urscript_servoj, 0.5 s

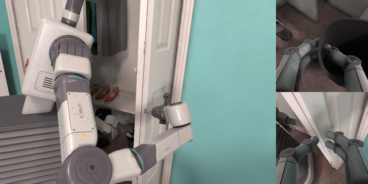R joints 8 55 -5 114 -66 66 -156, 473 -179 746, 5 90 -44, 96 -16 -22, 10, tips 0 -14 146, 12 13 147, -12 13 147. L joints 13 5 -7 57 -39 3 133, 578 294 292, 76 -8 -65, -11 -99 0, 0, tips 0 9 145, 12 -7 146, -12 -8 146. Torso joints 89. Camera 88 -883 1153, 37 86 -36, 92 -38 5
servoj([0.1440, 0.9648, -0.0872, 1.9928, -1.1586, 1.1541, -2.7203]) # right
rq_move(234) # right
set_thumb([0.000, -0.014, 0.146]) # right
set_index([0.012, 0.013, 0.147]) # right
set_middle([-0.012, 0.013, 0.147]) # right
servoj([0.2195, 0.0891, -0.1194, 0.9874, -0.6819, 0.0488, 2.3180]) # left
rq_move(255) # left
set_thumb([0.000, 0.009, 0.145]) # left
set_index([0.012, -0.007, 0.146]) # left
set_middle([-0.012, -0.008, 0.146]) # left
set_torso([0.089])

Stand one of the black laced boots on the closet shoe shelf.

servoj([0.1415, 0.9641, -0.0873, 1.9911, -1.1587, 1.1541, -2.7231]) # right
rq_move(233) # right
set_thumb([0.000, -0.015, 0.146]) # right
servoj([0.0844, 0.2209, -0.1641, 1.2838, -0.6134, -0.1570, 2.4722]) # left
set_thumb([0.000, -0.016, 0.130]) # left
set_index([0.012, 0.011, 0.137]) # left
set_middle([-0.012, 0.012, 0.137]) # left
